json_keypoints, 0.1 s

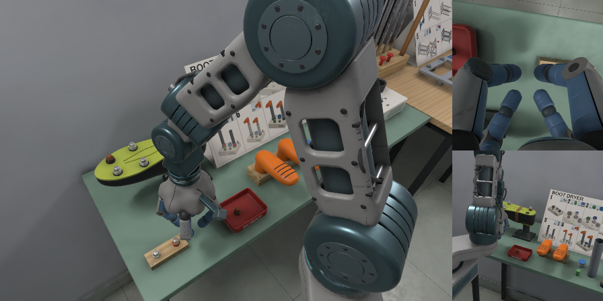R 459 -13 80, 0 0 -100, 61 79 0, 30, tips 0 -24 158, 25 0 158, 0 25 158, -25 0 157. Base. Camera 123 151 677, 56 -43 -71, -59 -81 2
{"arm": {"points": [459.5, -12.4, 199.8, 444.1, -32.4, 79.9, 474.4, 7.2, 79.7], "thumb": [0.0, -24.3, 157.8], "index": [24.5, 0.0, 157.8], "middle": [0.0, 24.6, 157.6], "ring": [-25.0, 0.0, 157.1]}, "base": [0.0, 0.0, 0.000]}

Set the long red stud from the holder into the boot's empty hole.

{"arm": {"points": [461.2, 23.4, 190.9, 446.6, 2.6, 71.0, 475.1, 43.4, 70.8], "thumb": [0.0, -24.6, 157.4], "index": [24.7, 0.0, 157.4], "middle": [0.0, 24.7, 157.6], "ring": [-24.9, 0.0, 157.2]}, "base": [-0.1, 0.0, 0.000]}
